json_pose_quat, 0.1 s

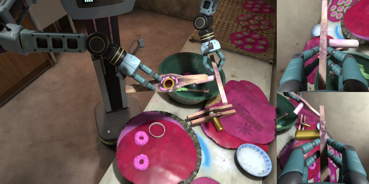R 505 102 471, 42 70 -57, 83 -4 56, 10, tips 19 -12 130, 19 15 130, -19 15 131, -19 -11 130. L 406 452 347, 68 13 -72, -30 -85 -44, 10, tips 18 14 129, 19 -12 130, -19 -13 131, -19 14 130. Camera 879 -62 917, -60 18 -78, 29 96 -1
{"right": {"position": [0.505, 0.102, 0.471], "rotation": [0.064, -0.558, -0.689, -0.458], "gripper": 0.010, "thumb": [0.019, -0.012, 0.130], "index": [0.019, 0.015, 0.130], "middle": [-0.019, 0.015, 0.131], "ring": [-0.019, -0.011, 0.130]}, "left": {"position": [0.406, 0.452, 0.347], "rotation": [0.159, -0.900, 0.226, -0.337], "gripper": 0.010, "thumb": [0.018, 0.014, 0.129], "index": [0.019, -0.012, 0.130], "middle": [-0.019, -0.013, 0.131], "ring": [-0.019, 0.014, 0.130]}}

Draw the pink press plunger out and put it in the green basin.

{"right": {"position": [0.505, 0.101, 0.472], "rotation": [0.065, -0.558, -0.689, -0.459], "gripper": 0.000, "thumb": [0.019, 0.023, 0.106], "index": [0.019, -0.035, 0.073], "middle": [-0.019, -0.035, 0.079], "ring": [-0.019, 0.036, 0.086]}, "left": {"position": [0.349, 0.459, 0.319], "rotation": [0.178, -0.920, 0.151, -0.313], "gripper": 0.000, "thumb": [0.018, -0.020, 0.106], "index": [0.019, 0.036, 0.080], "middle": [-0.019, 0.036, 0.079], "ring": [-0.019, -0.035, 0.082]}}
